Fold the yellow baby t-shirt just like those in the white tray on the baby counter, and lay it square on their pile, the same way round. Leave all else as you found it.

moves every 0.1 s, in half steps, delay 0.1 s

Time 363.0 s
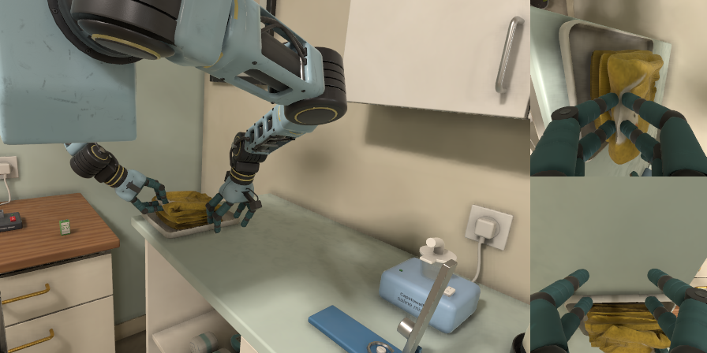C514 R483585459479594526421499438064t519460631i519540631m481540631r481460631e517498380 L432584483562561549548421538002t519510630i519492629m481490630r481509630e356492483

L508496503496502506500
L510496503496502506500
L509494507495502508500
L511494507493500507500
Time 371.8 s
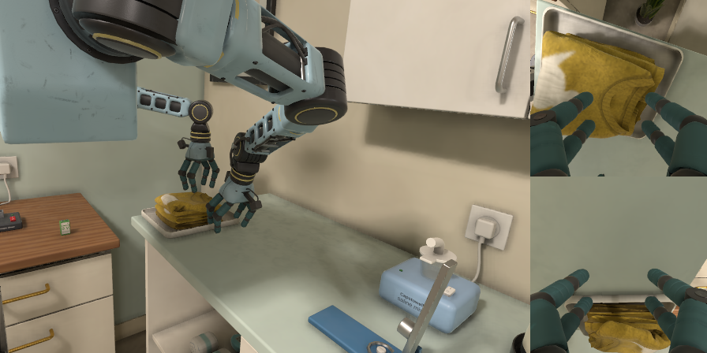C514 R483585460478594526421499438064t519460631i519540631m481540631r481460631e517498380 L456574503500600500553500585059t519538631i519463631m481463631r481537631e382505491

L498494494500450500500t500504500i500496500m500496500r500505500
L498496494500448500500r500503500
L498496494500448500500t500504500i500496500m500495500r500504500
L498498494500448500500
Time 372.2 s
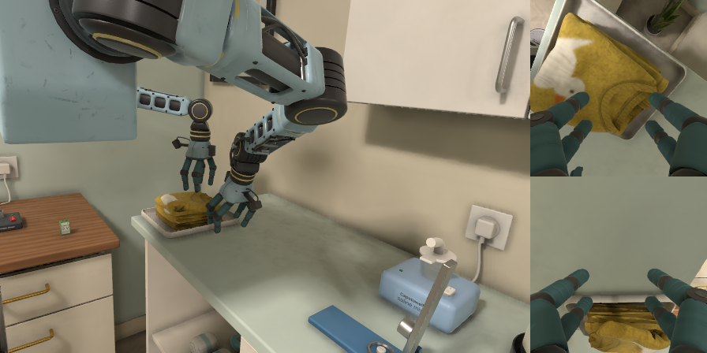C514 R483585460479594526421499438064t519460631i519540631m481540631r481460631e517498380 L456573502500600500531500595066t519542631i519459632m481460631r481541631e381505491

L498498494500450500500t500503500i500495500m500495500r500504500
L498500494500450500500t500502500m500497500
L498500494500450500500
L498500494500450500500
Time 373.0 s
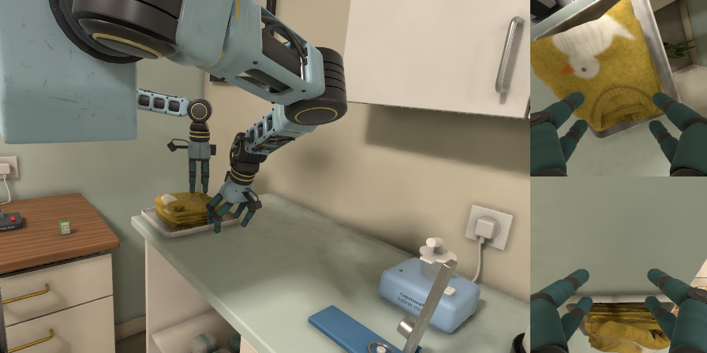C514 R483585460479594526421499438064t519460631i519540631m481540631r481460631e517498380 L456574501500600500472500596076t519546631i519454632m481454631r481545631e381507490

L498506494502452500500
L498508494500458500500
L498510494500464500500
L497512494500470500500
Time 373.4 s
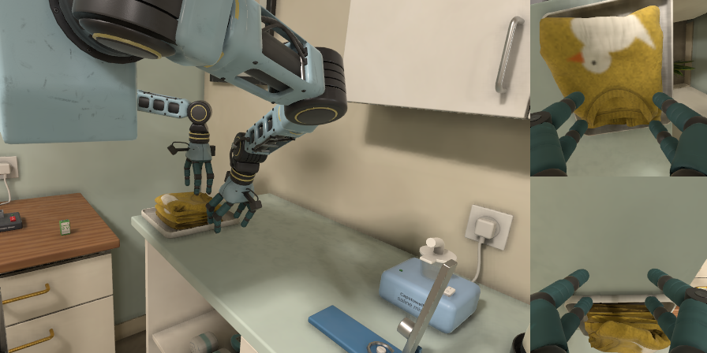C514 R483585460479594526421499438064t519460631i519540631m481540631r481460631e517498380 L456575501500600500449500586076t519546631i519454632m481454631r481545631e381508489

L498514494500476500500
L498516496
L500520496
L498520496
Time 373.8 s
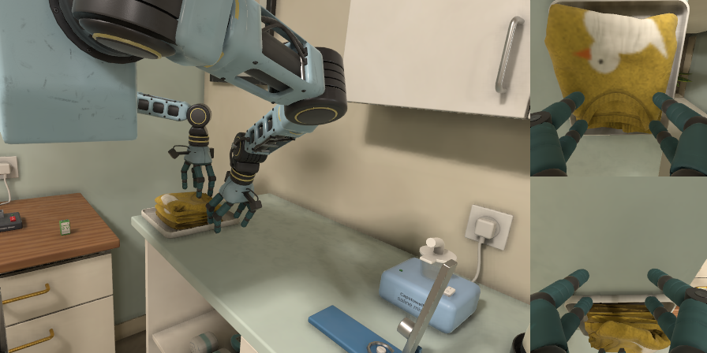C514 R483585460479594526421499438064t519460631i519540631m481540631r481460631e517498380 L455577500500600500439500579076t519546631i519454632m481454631r481545631e381509489

L498518496
L498512498
hold
hold
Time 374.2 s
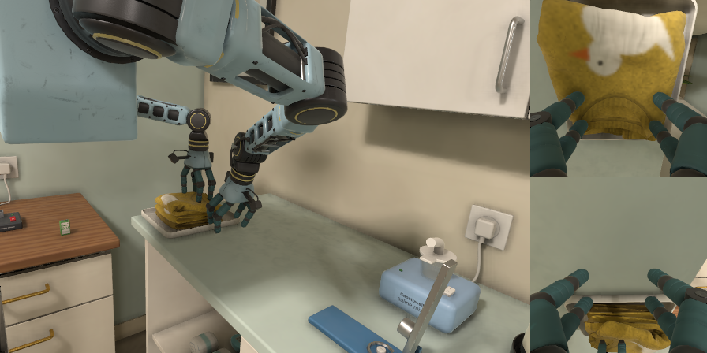C514 R483585460479594526421499438064t519460631i519540631m481540631r481460631e517498380 L455580500499600500438500579076t519546631i519454632m481454631r481545631e381510489

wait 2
L500498496
L500500496502500498500
L500502496
L498504496
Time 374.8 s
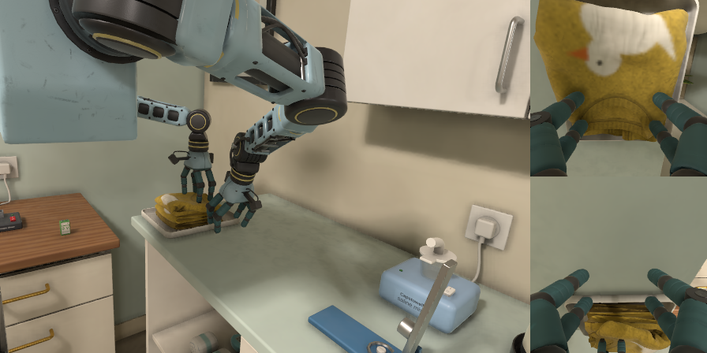C514 R483585460479594526421499438064t519460631i519540631m481540631r481460631e517498380 L455581500500600500438500579076t519546631i519454632m481454631r481545631e381510488

L498504496
L498504496
L500504496
L500504498
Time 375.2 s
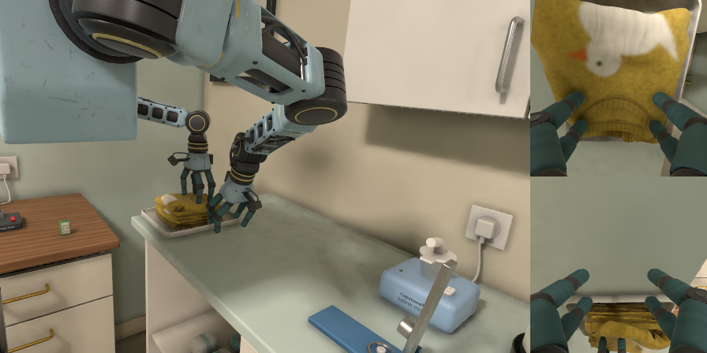C514 R483585460479594526421499438064t519460631i519540631m481540631r481460631e517498380 L455582500500600500438500579076t519546631i519454632m481454631r481545631e381510488

L500504498
L500506498
hold
L498506496
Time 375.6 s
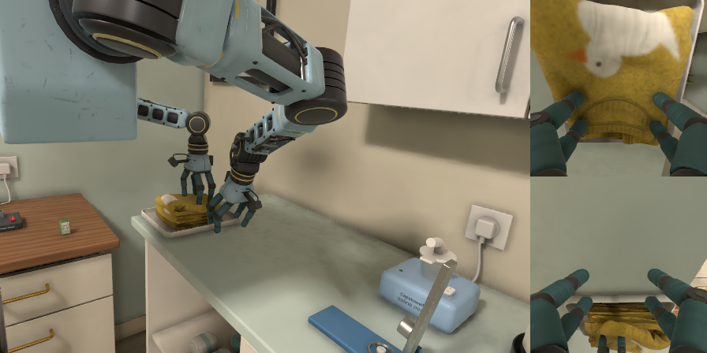C514 R483585460479594526421499438064t519460631i519540631m481540631r481460631e517498380 L455583500500600500438500579076t519546631i519454632m481454631r481545631e381510488

L498504496
L498506496
L500504498
L500506498
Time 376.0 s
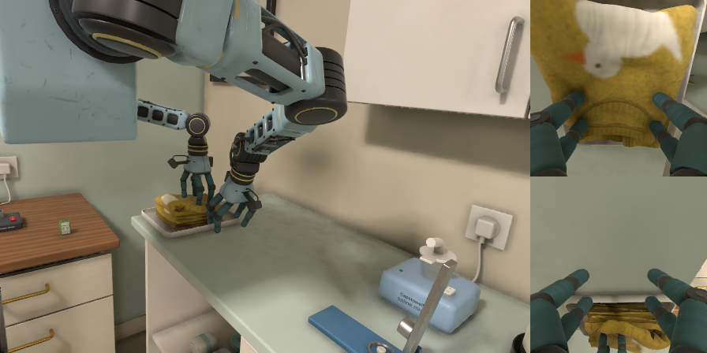C514 R483585460479594527421499438064t519460631i519540631m481540631r481460631e517498380 L455584500500600500438500579076t519546631i519454632m481454631r481545631e381511488

hold
L500506496i500500499
L500506496
L498506496
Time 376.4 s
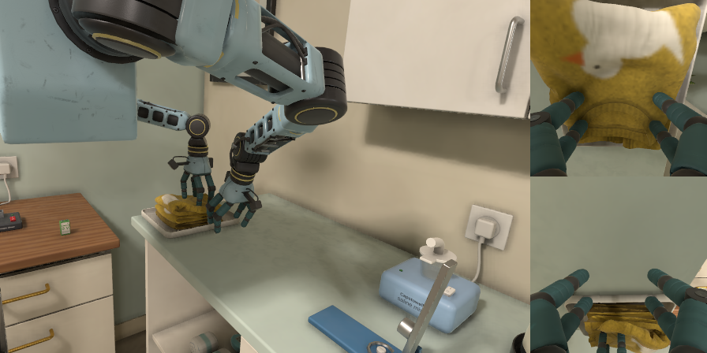C514 R483585460479594527421499438064t519460631i519540631m481540631r481460631e517498380 L455585500500600500438500579076t519546631i519454631m481454631r481546631e382511488

L500498498t500501500r500501500
hold
hold
Lt499500500
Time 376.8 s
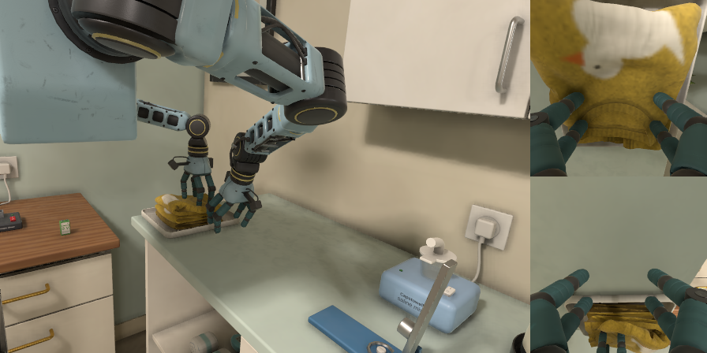C514 R483585460479594527421499438064t519460631i519540631m481540631r481460631e517498380 L455584500500600500438500579076t519546631i519454631m481454631r481546631e382511488

Li500500501
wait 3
L500498498
L502498500t501500500
L504498502
L506500504
L505500506i500501500
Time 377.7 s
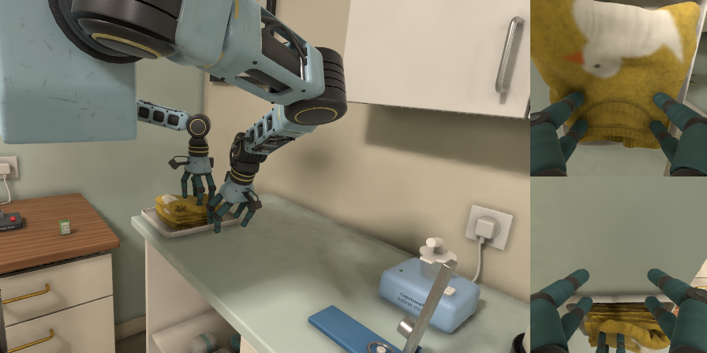C514 R483585460479594527421499438064t519460631i519540631m481540631r481460631e517498380 L456584501500600500438500579076t519546631i519454631m481454631r481546631e382511488

L505500506
L505498506500500500500
L508498505
L508498505
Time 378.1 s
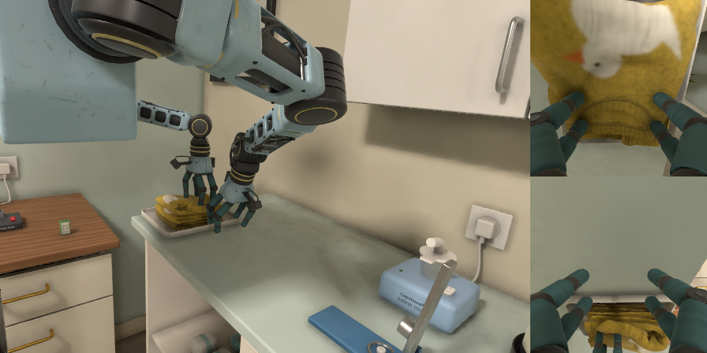C514 R483585460479594527421499438064t519460631i519540631m481540631r481460631e517498380 L457584502500600500438500579076t519546631i519454631m481454631r481546631e383511488

L506500504
L504500504
Lt499500500
Lt499500499i500500499
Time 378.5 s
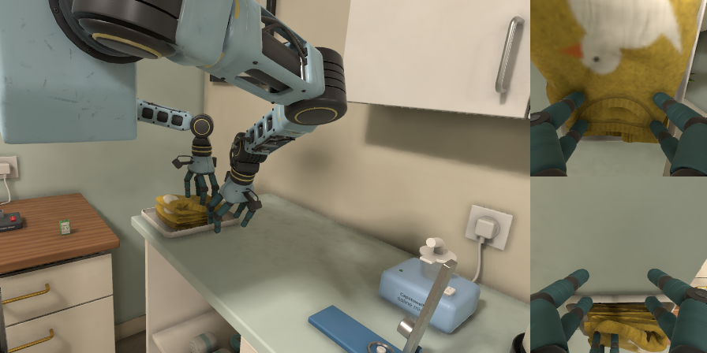C514 R483585460479594527421499438064t519460631i519540631m481540631r481460631e517498380 L458584503500600500438500579076t519546631i519454631m481454631r481546631e384512488

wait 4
Li500500501
Lt500500501
hold
L500498498t500499501i500501501m500501500r500499500
L500492498i500502500
L500486498t500497500i500504500m500504500r500496500
L500478498t500494500i500510500m500509500r500490500
